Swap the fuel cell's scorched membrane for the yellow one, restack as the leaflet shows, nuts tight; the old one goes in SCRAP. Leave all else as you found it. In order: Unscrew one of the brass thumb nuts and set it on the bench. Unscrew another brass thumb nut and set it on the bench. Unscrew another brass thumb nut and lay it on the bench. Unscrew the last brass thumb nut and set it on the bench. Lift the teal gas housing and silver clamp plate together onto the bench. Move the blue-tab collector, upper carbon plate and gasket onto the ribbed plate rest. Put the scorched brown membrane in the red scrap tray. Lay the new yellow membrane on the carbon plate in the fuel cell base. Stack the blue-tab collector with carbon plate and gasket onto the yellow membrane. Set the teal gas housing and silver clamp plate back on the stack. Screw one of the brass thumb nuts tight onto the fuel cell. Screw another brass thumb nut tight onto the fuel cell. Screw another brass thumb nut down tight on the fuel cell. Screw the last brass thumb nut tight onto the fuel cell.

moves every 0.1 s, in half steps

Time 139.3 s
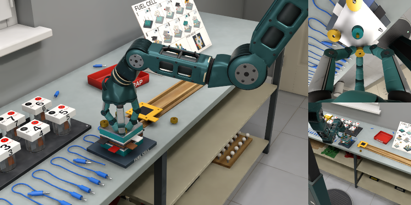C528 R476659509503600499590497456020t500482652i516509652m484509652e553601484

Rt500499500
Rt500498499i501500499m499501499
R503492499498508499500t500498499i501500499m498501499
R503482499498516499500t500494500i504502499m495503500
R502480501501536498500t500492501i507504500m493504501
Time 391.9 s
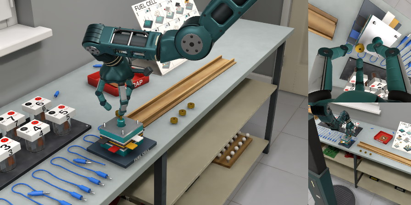C528 R471655533500600500438500421040t500472652i524514652m476514652e525591499

R504500498500394500500
R503500499500394500500
R502500501500394500500
R502500501500396500500
R502500501502412501500
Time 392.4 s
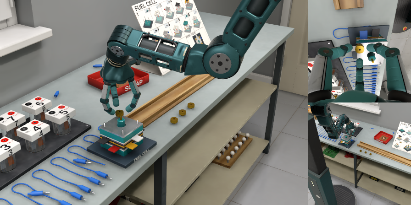C528 R472655533501600500544499410040t500472652i524514652m476514652e542600496

R502500501501432503500
R500500500500462500500
R499500502500488500500
hold
hold
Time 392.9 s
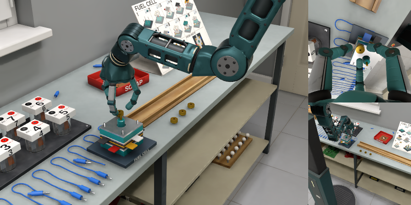C528 R472655533500600500570500429040t500472652i524514652m476514652e546602496

R501500498500500500500
hold
R500508500t500506500i496498500m504497500
R502524501t500511500i491495500m509495500
R502524501t500511500i490494500m510494500
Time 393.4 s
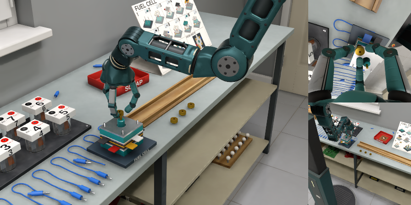C528 R472658533500600500570500429027t500479653i519511652m481511653e546602496

R500514500t500505498i493496497m507496497
R500502500500516500500t500519490i477487485m524486485
R501500498500542500500t500531478i463478467m537478467
R500500500500568500500t500540468i456474452m545474451
R498498499498590499500t500540467i456474451m545474449
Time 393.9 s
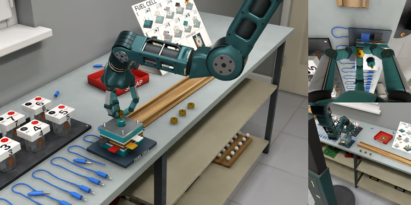C528 R472659533500600500538500408017t500484650i515508650m485509650e543601495

R498498499500604500500t500539468
R498498499500608500500
R498496499500608500500
R498498499500608500500
R498498499500610500500
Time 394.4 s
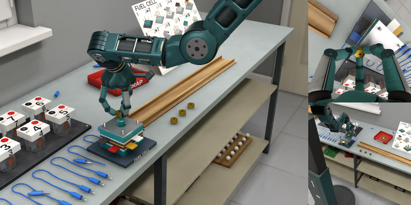C528 R472659533499600500441500419017t500484650i515509650m485508650e526592499

R498496499500608500500
R498496499499608502500
R497498498499610502500
R498496499499610502500
R497496501499608502500
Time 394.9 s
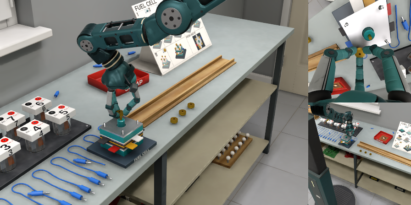C528 R472659533498600501400498509017t500484650i515508650m485508650e513577509

R497496501497608501500
R497496501497608501500
R497496501499608502500
R497496501499610502500
R499496502498608503500
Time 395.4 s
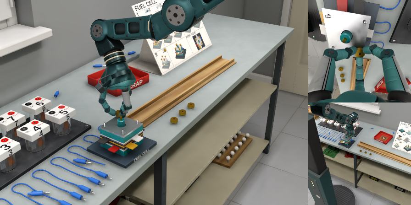C528 R472659533500600501447499585017t500484650i515508650m485508650e517577517

R499496502499608502500
R499496502500608500500
R499498502499610502500
R499496502499610502500
R499496502500608500500
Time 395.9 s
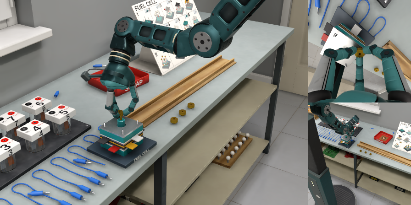C528 R472659533500600500546500589017t500484650i515508650m485508650e534593512

R499496502500608500500
R500496500502608501500
R500496500501598503500
R500496500501580503500
R500496500502554501500
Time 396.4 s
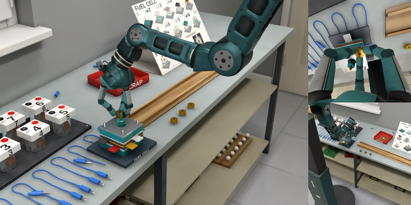C528 R472659533500600500599500512017t500484650i515508650m485508650e546601502

R500496500502524501500
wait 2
Rt500531479i463478467m538478465
Rt500512494i485491491m516491491
Rt500499500i500500501m500500501
R500496500t500499500i501500500m499500500
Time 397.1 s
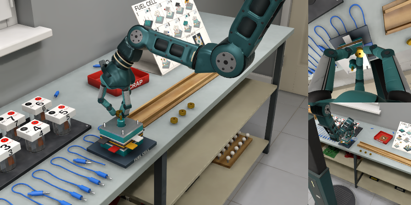C528 R472659533500600500600500506020t500483651i516509651m484509651e547601500

R500488500500494500500t500499499i501500499m499500499
R500482500498486499500t500499499i501500499m499500499
R500484500498466499500t500494500i504503499m495503499
R503490499500442500500t500492502i507504502m493504501
R503496499500418500500t500493502
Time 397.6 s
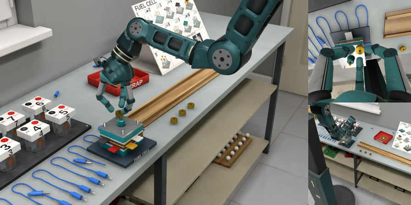C528 R472655533500600500595500532031t500477651i520512651m479512651e545600503

R500498500498402499500t500495501i504503501m496502501
R499500502498394499500t500497501i503501501
R496500502500394500500
R494500501502394501500
R494498501502392501500
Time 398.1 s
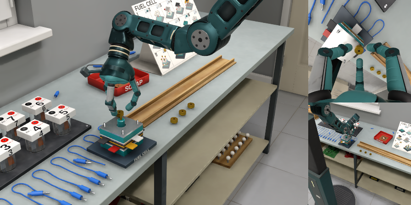C528 R472655533499600501527500596040t500471653i525514653m476514652e531591513

R494498501500392500500
R493498503500394500500
R493500503502394501500
R496500500503392499500
R497500498501394498500
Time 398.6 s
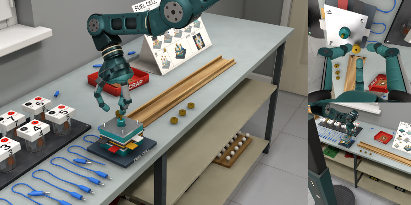C528 R470655534498600501432498573040t500471653i525514653m476514652e514574517

R498498499501392498500
R501498498501392498500
R505502496501394498500
R507500497503394499500
R507500497503394499500
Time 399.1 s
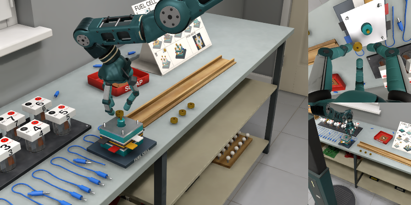C528 R470655534498600500402498480040t500471653i525514653m476514652e513578508

R507500497501394498500
R508502495501394498500
R507502497501392498500
R507500497501392498500
R504500498501394498500
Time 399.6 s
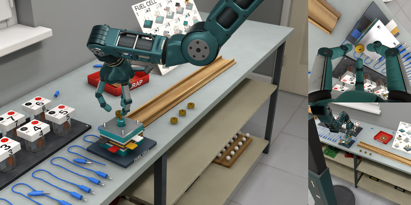C528 R472655533500600500465500406040t500471653i525514653m476514652e529594498

R503500499500394500500
R502500501500394500500
R502500501500396500500
R500500500500412500500
R499500502501432503500
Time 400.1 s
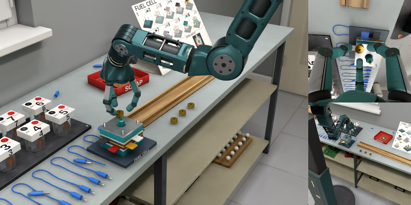C528 R472655533501600500556499417040t500471653i525514653m476514652e543601496

R502500501501462503500
R502500501500488500500
hold
R500502500500500500500
hold
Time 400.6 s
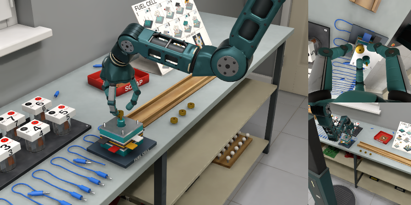C528 R472655533500600500570500429040t500471653i525514653m476514652e546602496

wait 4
R501500498
hold
hold
hold
R502514501t500506500i495497500m504498501
R502526501t500512500i490494500m509495501
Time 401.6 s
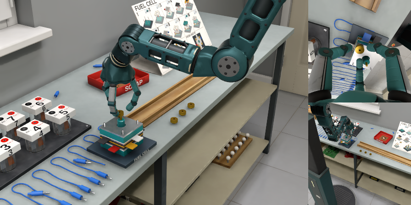C528 R472656533500600500570500429039t500473653i524514653m476514652e546602496

R500520500t500511500i490494500m510494500
R500506500500506500500t500506498i492495497m508495497
R500502500500528500500t500519489i476486484m523487484
R501502498500554500500t500529480i465480470m534480471
R498500499500580500500t500534475i461477462m539477462
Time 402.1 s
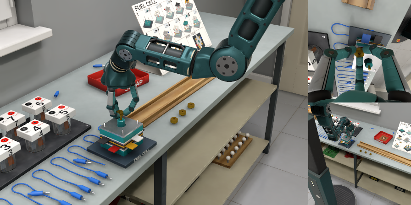C528 R472659533500600500553500415018t500482651i515508651m485509651e544601495

R500498500498598499500t500539469i457475452m543475453
R501496498500606500500t500539468i456474450m544475451
R499496497501608498500
R498496499500608500500
R498496499500610500500
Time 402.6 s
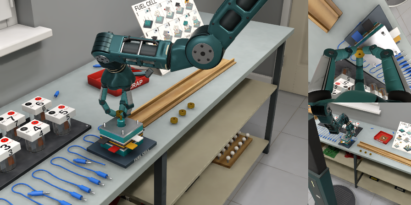C528 R472660533500600500468500405017t500484650i514508650m485509650e528593498

R498496499499608502500
R498496499499608502500
R498496499499608502500
R498496499500610500500
R498496499500610500500
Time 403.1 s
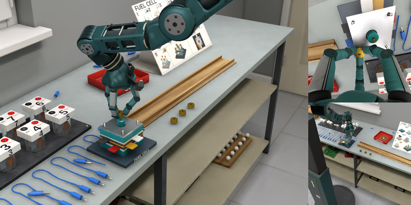C528 R472660533499600500401499488017t500484650i514508650m485509650e513578508

R500496500499610502500
R500496500499608502500
R500496500500608500500
R500496500498608499500
R500496500497608501500
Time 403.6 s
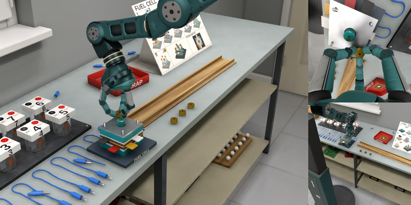C528 R472660533499600501439499579017t500484650i514508650m485509650e515576517

R500496500499608502500
R502496501499608502500
R502496501497608501500
R502496501498608499500
R502496501500608500500
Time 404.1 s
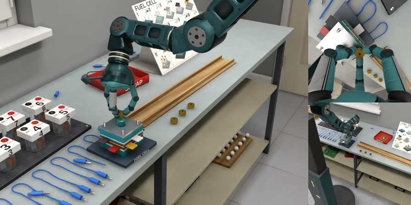C528 R472660533500600500536500593017t500484650i514508650m485509650e532591513

R503496499500608500500
R503496499500608500500
R503496499502606501500
R501496498502590501500
R501494498502570501500
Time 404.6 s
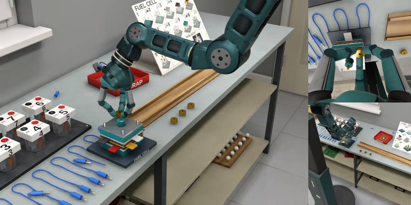C528 R472660533500600499597500523017t500484650i514508650m485509650e545601502

R501494498502540501500
hold
hold
Rt500531479i462478465m537478466
Rt500511494i485491491m515491491
Rt500499500i500500501m500500501
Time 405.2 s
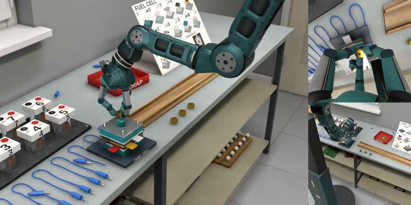C528 R472660533500600499600500505018t500483650i515508651m485509651e547602500

Rt500499500i501500500m499500500
R500488500501494498500t500499500i501500500m499501500
R500482500501484498500t500499500i500500499m499501499
R502484501500464500500t500495500i505503499m495503500
R502488501500444500500t500493501i507504500m493504501
